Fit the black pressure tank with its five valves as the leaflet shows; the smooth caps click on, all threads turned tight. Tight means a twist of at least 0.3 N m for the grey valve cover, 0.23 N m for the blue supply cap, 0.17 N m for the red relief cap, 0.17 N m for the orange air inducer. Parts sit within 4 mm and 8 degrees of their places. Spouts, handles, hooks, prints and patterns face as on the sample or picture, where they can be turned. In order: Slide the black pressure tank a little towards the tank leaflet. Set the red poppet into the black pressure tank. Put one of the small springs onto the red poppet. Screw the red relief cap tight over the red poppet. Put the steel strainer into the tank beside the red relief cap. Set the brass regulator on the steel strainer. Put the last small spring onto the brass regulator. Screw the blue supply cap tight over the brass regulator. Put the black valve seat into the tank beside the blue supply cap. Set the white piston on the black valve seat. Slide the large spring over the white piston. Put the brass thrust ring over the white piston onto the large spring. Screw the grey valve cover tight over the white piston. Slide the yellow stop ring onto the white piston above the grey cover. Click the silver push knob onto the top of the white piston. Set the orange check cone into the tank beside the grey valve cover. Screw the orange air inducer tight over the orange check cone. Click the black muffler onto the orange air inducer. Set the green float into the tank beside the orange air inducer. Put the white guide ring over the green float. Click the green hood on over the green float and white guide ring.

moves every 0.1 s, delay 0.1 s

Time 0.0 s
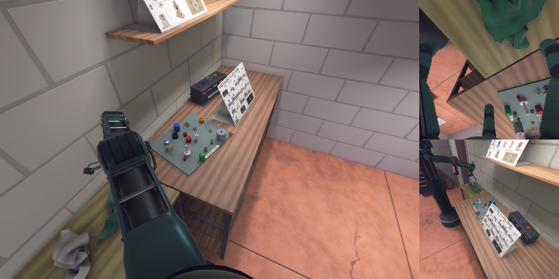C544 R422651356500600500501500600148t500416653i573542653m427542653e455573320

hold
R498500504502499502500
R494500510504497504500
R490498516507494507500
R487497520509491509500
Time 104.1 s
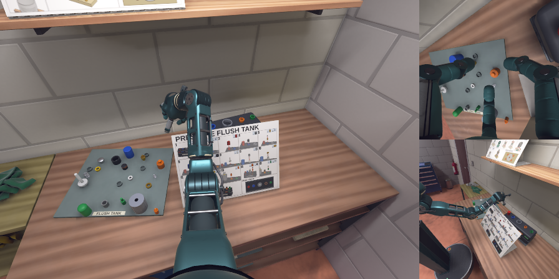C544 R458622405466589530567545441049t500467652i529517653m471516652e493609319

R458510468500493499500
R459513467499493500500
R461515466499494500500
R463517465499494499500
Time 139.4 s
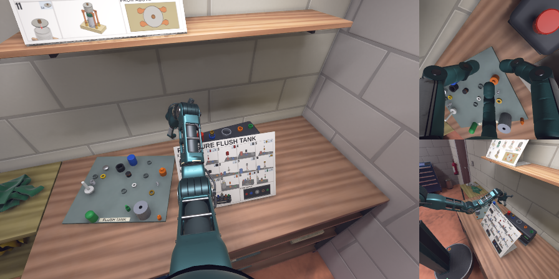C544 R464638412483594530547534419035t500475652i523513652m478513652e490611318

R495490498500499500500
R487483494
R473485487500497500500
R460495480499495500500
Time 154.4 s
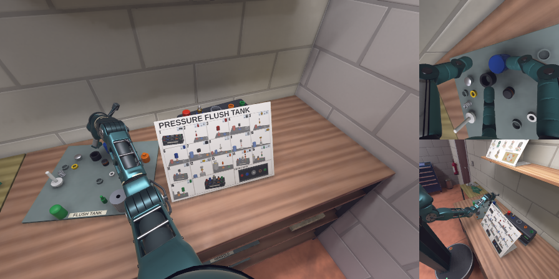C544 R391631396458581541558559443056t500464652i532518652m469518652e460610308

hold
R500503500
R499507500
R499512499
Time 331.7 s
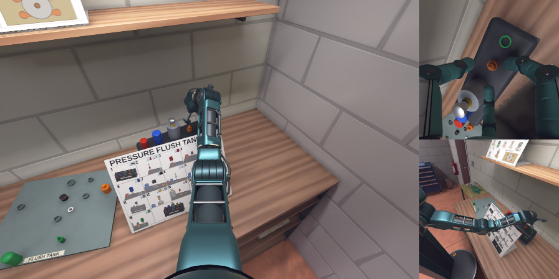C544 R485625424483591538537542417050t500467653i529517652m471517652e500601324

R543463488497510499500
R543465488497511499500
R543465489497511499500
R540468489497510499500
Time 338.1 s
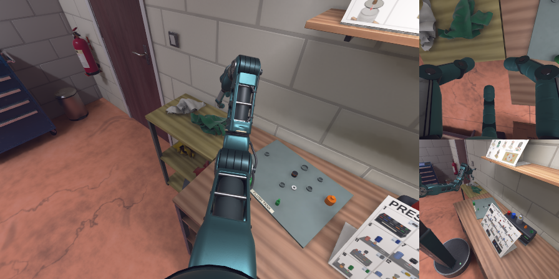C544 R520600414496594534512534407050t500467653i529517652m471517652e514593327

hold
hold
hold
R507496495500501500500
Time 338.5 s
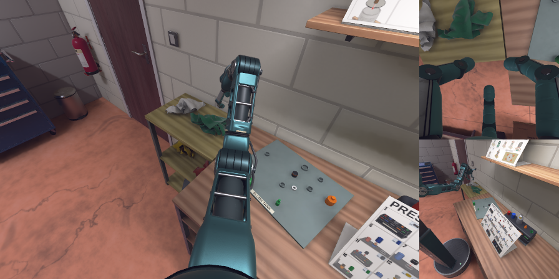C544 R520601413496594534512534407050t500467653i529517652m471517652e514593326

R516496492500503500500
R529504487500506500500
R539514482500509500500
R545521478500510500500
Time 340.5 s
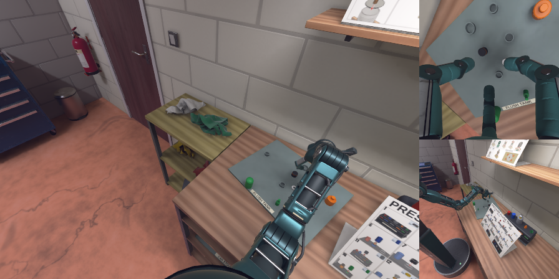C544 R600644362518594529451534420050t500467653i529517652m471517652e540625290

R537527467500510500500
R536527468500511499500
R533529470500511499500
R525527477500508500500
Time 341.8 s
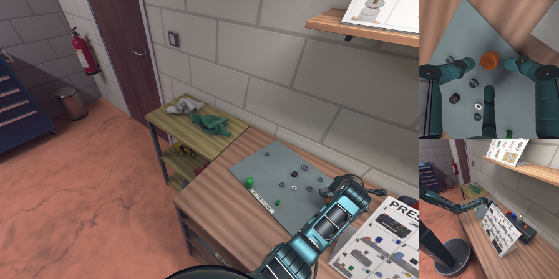C544 R622665344524594525434534433050t500467653i529517652m471517652e544628280

R512516513
R508516509
R503513504
R500507501
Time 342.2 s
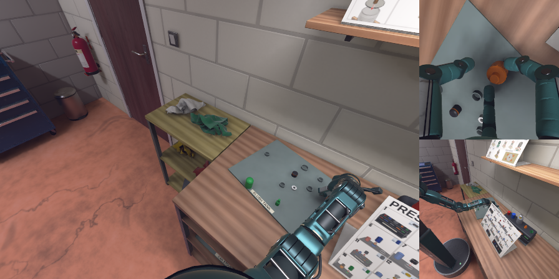C544 R626671348524594524434534433050t500467653i529517652m471517652e547624283

hold
hold
R500500500t500503500i498499500m502499500
R501500500500501500500t500509500i493496500m507496500
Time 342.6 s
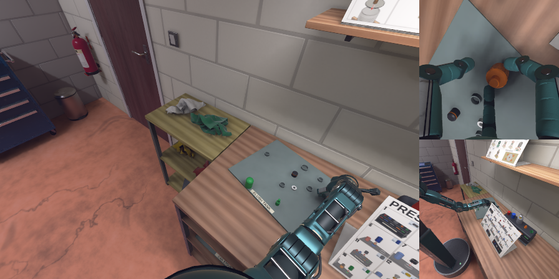C544 R626673348524594524434534433050t500467653i529517652m471517652e547624283

Rt500512500i490494500m510494500
R500500500500500500500t500505500i491495500m509495500
Rt500505500i499499500m501499500
Rt500502499i496498498m504498498
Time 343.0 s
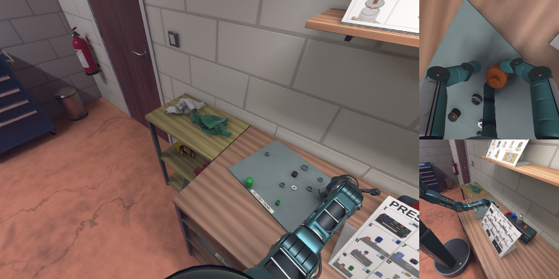C544 R626673348525594524434534433033t500477653i523513653m477513653e548624283

Rt500506497i492495496m508495496
R499499500t500506497i489494495m511493495
R496489502500499500500
R492479505500497500500
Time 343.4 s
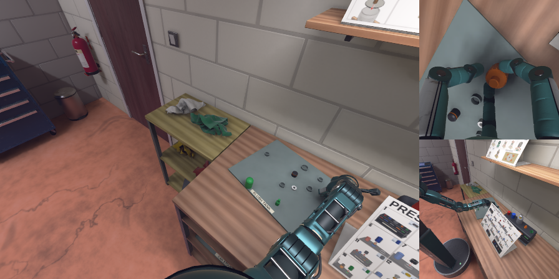C544 R626672348524594524434534433028t500484650i522513652m478513652e547625283

R482471511500494500500
R472467517500491500500
R466466521500489500500
R463468522500489501500
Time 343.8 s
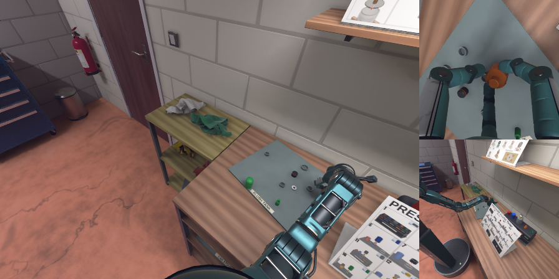C544 R617660354522594526441534427027t500485650i522513652m478513652e545626284

R462470523500488501500
R462470523500488500500
R463469523500488500500
R463469523500488501500
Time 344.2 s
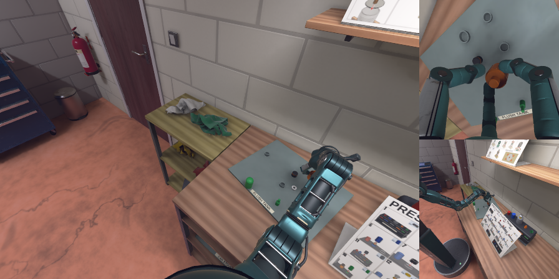C544 R601647363518594530455534418027t500485650i522513652m478513652e541626288

R463469523500488501500
R463469523500488501500
R462470523500487500500
R462470523500487500500
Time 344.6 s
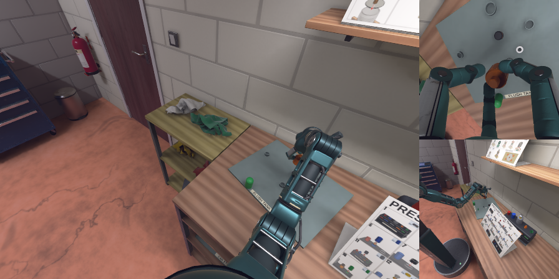C544 R586634373512594532469534411027t500485650i522513652m478513652e539622295

R462470523500488501500
R463469523500488501500
R463469523500488500500
R463470523500488500500
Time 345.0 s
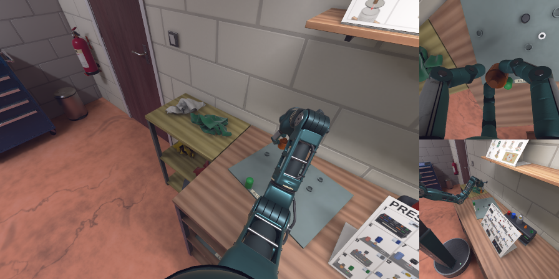C544 R570621383506594534486534407027t500485650i522513652m478513652e536616304

R462470523500488501500
R463470523500487501500
R463470523500488500500
R463470522500488500500
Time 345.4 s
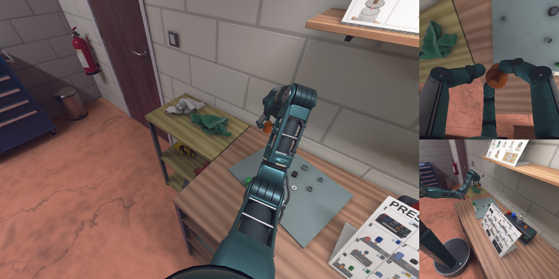C544 R552607395499594534505534406027t500485650i522513652m478513652e532604315

R463472522500488500500
R466478520500489500500
R474489515501492500500
R484498510501495501500
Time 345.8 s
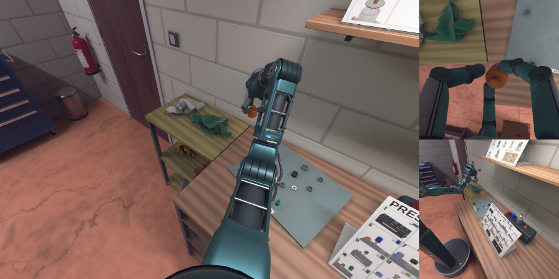C544 R538598403494594533519534408027t500485650i522513652m478513652e527594322

R493503505
hold
hold
hold
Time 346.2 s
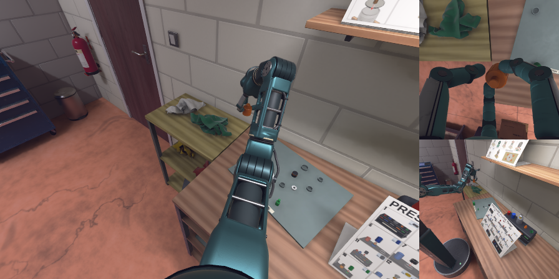C544 R536599404492594533521534408027t500485650i522513652m478513652e526594322

B498500501
B493500503
B483500507
B472500511
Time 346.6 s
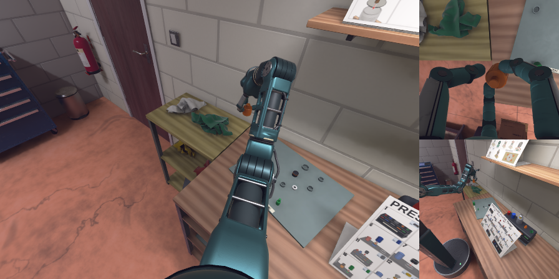C544 R536599404492594533521534408027t500485650i522513652m478513652e527594322

B462500515
R500496495 B454499518
B446499522
R499499499 B440499525
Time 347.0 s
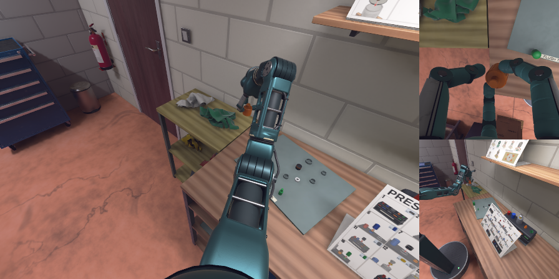C544 R536599404492594533521534408027t500485650i522513652m478513652e527594322

B435499527
B432498530
B430498531
B430498530
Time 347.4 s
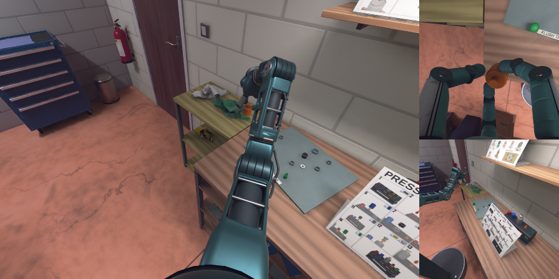C544 R536599404492594533521534408027t500485650i522513652m478513652e528594325

B432498529
B434498528
B439499526
B445499523
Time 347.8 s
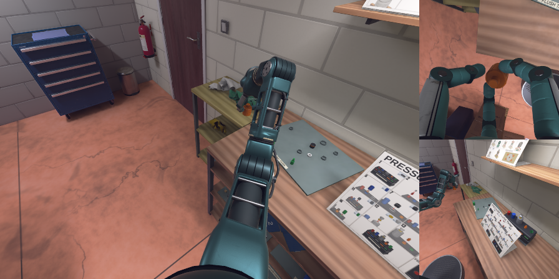C544 R536599404493594533521534408027t500485650i522513652m478513652e527594326

B452499522
B460499519
R501502502 B470499513
B480500508
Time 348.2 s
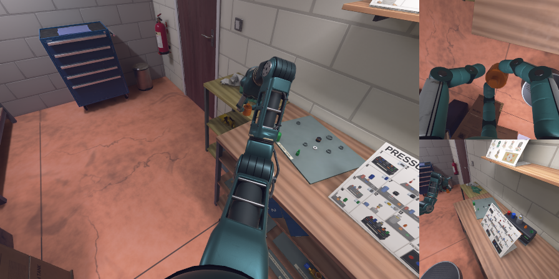C544 R536599404493594534521534408027t500485650i522513652m478513652e527594325

B490500503
B497500499
R500501503 B501500492
B501500483
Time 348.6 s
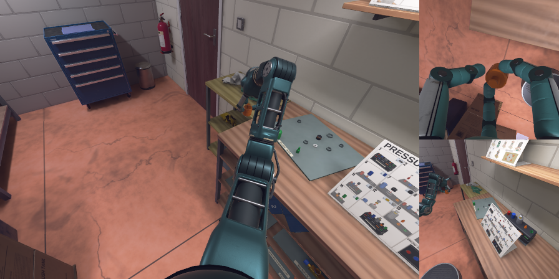C544 R536599404492594533521534408027t500485650i522513652m478513652e526594322

B500500474
R502499498 B500500465
B500500456
B500500448
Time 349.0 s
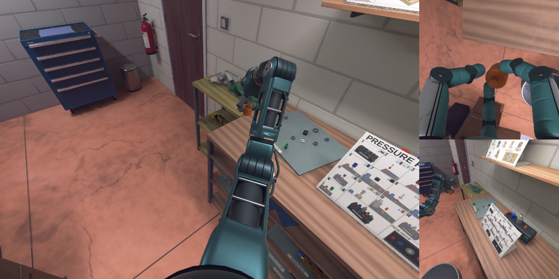C544 R536599404493594533521534408027t500485650i522513652m478513652e525594323

B500500442
R501500500 B500500436
B500500430
B500500425
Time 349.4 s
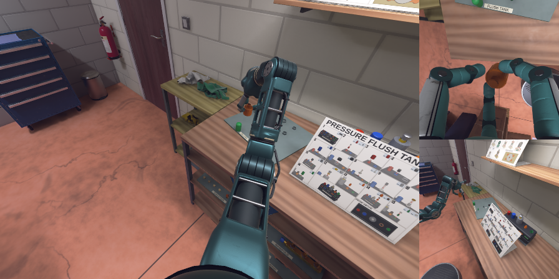C544 R537599404493594533521534408027t500485650i522513652m478513652e525594322

B500500421
B499500419
R500500500 B499500416
B500500415
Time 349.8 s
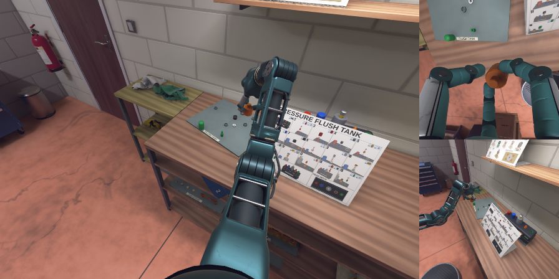C544 R537599404492594533521534408027t500485650i522513652m478513652e527594322

B500500414
B500500415
B500500417
B500500420
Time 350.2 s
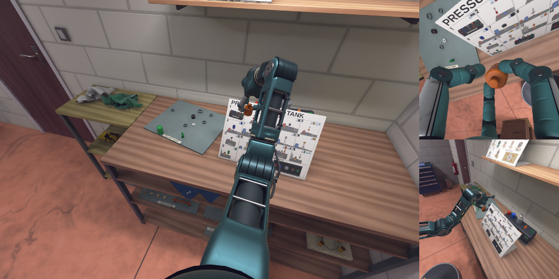C544 R537599404492594533521534408027t500485650i522513652m478513652e524594323

B500500424
B500500428
B500500433
B500500439
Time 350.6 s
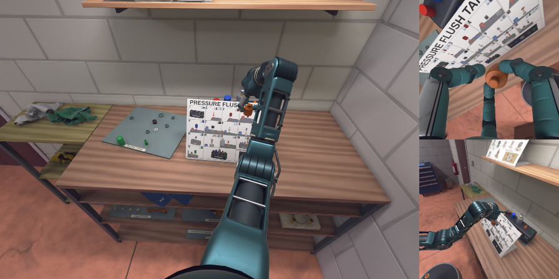C544 R537599404492594533521534408027t500485650i522513652m478513652e525594323

R499500500 B500500446
B500500454
B500500461
R498500500 B500500470
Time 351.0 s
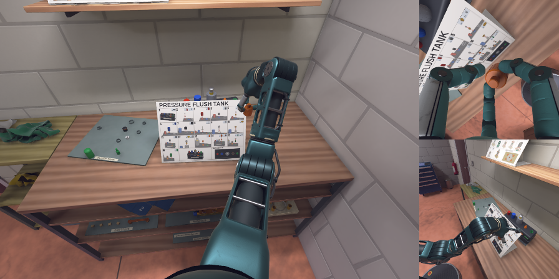C544 R537599404492594533521534408027t500485650i522513652m478513652e525594322

B500500478
B500500487
R498499500 B501500494
B508500495
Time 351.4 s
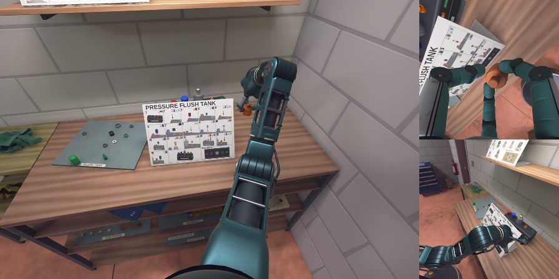C544 R536599404492594533521534408027t500485650i522513652m478513652e527594322

R499500501 B520499490
B534499482
B545499478
R502504506 B554499473
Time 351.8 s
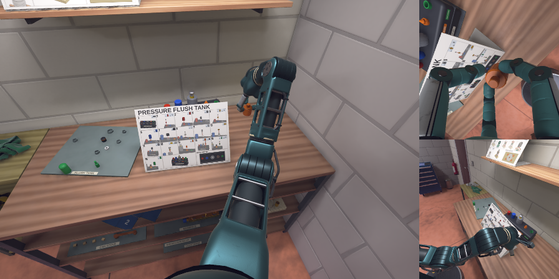C544 R536598405493594534521535409027t500485650i522513652m478513652e526594322

B561498468
R501500500 B565498465
B566498465
B564498465
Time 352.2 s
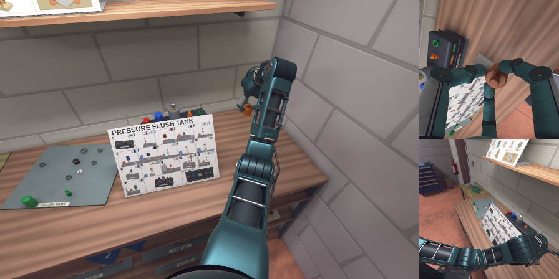C544 R536599404493594533521534408027t500485650i522513652m478513652e526594319

B559498467
B552498472
B543499477
B532499483
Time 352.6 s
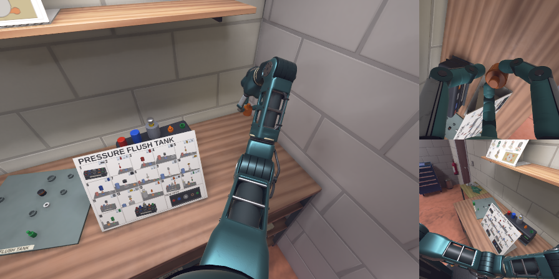C544 R536599404492594533521534408027t500485650i522513652m478513652e526594319

R498497497 B519499490
hold
hold
hold
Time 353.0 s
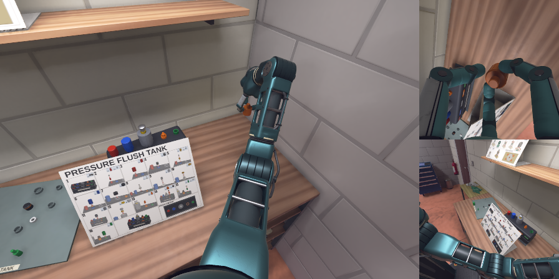C544 R536599404492594533521534408027t500485650i522513652m478513652e527594322

R500499498
hold
hold
hold
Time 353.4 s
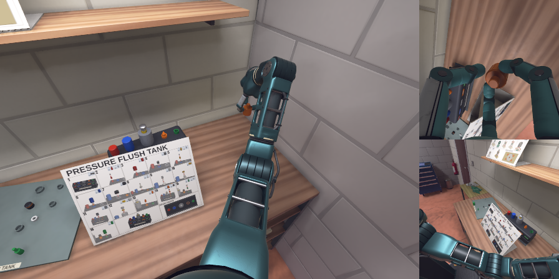C544 R536599404492594533521534408027t500485650i522513652m478513652e526594322

hold
hold
hold
B500500500
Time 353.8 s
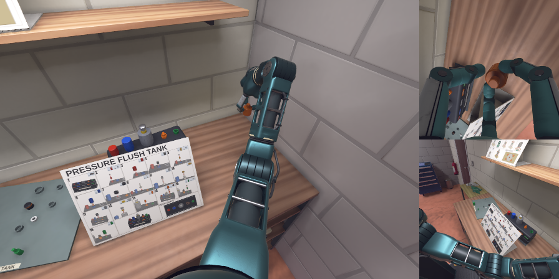C544 R536599404492594533521534408027t500485650i522513652m478513652e527594322

hold
hold
hold
hold
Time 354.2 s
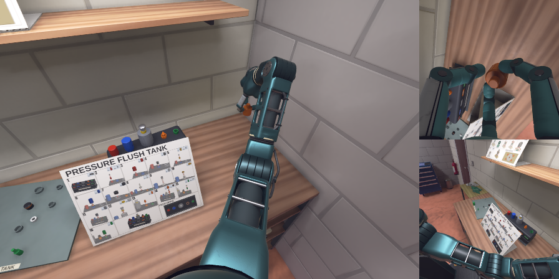C544 R536599404492594533521534408027t500485650i522513652m478513652e527594322

hold
R494495501500499500500
R486492501500498500500
R472497502500496500500
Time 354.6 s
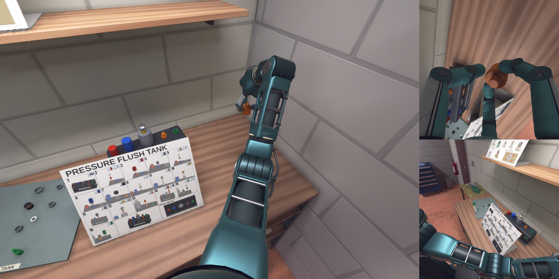C544 R534598404492594533522534409027t500485650i522513652m478513652e526594322

R461506504500494500500
R453513505500493500500
R451517505500492500500
R450519504500492500500
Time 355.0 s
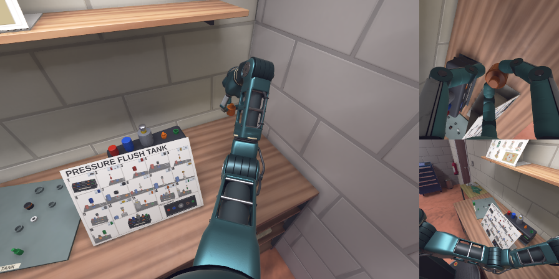C544 R518601406489594532529534411027t500485650i522513652m478513652e519596324

R451519504500492500500
R451518504500492500500
R451518505500492500500
R451519505500493500500
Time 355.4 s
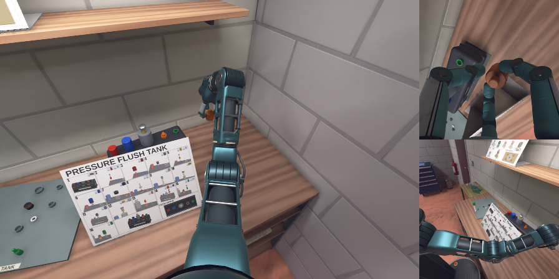C544 R497609408486594531540534415027t500485650i522513652m478513652e508601324

R451519505500493501500
R451519504500493501500
R451518504500493500500
R451518504501493500500
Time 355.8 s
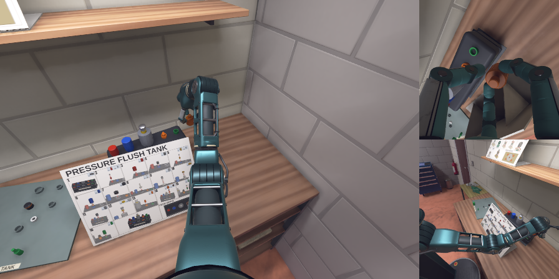C544 R476617410482594529548534419027t500485650i522513652m478513652e498603323

R451518505501493500500
R453520504500493500500
R457520504500494500500
R469521503500496501500
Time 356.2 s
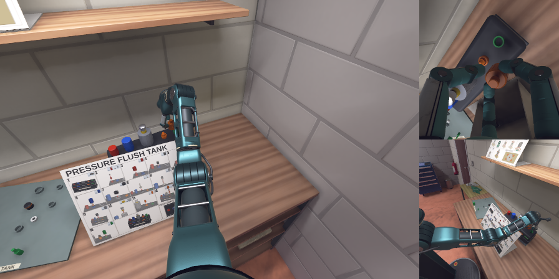C544 R456625412480594527557533425027t500485650i522513652m478513652e488602323

R482519502501498501500
R493511500
R498504500
hold
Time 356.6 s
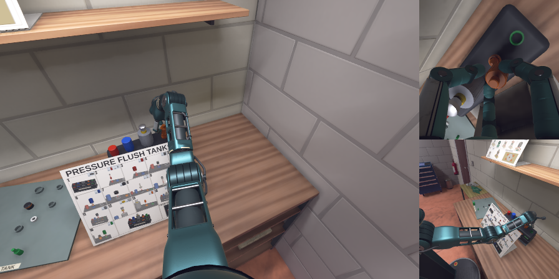C544 R449631413479594527558534426027t500485650i522513652m478513652e483602322

R500500500500499500500
hold
hold
hold
hold
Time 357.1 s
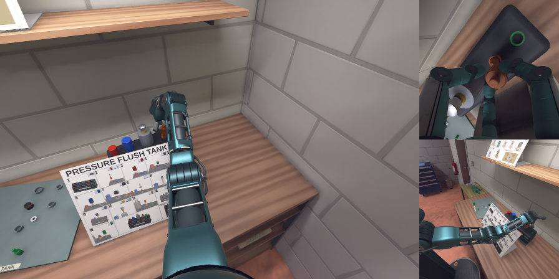C544 R448631413478594527559534427027t500485650i522513652m478513652e484602322

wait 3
R494503507
R489506512
R491509509
R496513504
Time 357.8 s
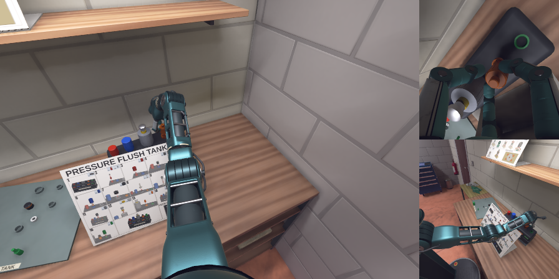C544 R446633416478594527559534427027t500485650i522513652m478513652e482598324

R499517501
R500517500
R500512499
hold
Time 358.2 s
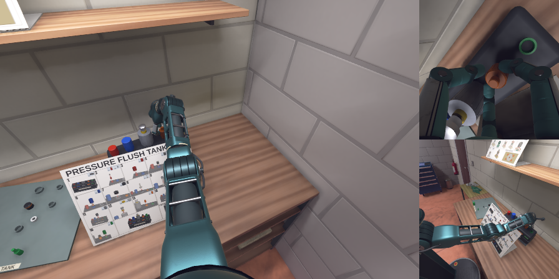C544 R445639417478594527559534427027t500485650i522513652m478513652e482597324

hold
hold
hold
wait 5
R500501501
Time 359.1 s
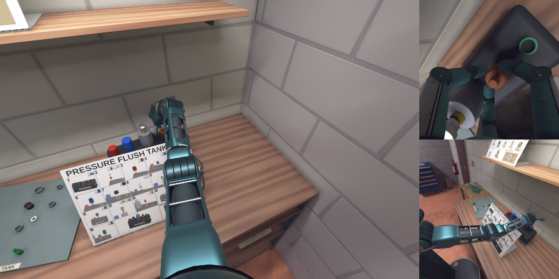C544 R445639417478594527559535427027t500485650i521512652m478513652e482598324

hold
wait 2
R500502500i491495496m510494496
R501503500500501500500t500495501i496497498m505497498
Rt500488502i502501500m499501499
